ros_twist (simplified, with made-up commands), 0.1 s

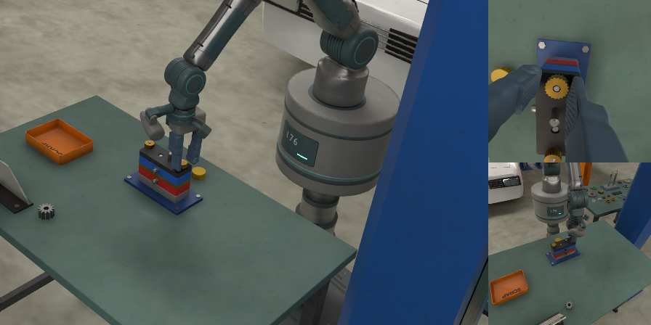R 603 4 126, -1 0 -100, 100 -1 -1, 33. Base. Camera 1520 1192 1170, -57 -60 -56, -77 63 12

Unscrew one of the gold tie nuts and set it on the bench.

twist: {linear: {x: -0.012, y: -0.034, z: -0.008}, angular: {x: 0.00, y: 0.00, z: -2.21}}
gripper: {position: 0.033}
cmd_vel: {linear: {x: 0.000, y: 0.000}, angular: {z: 0.00}}
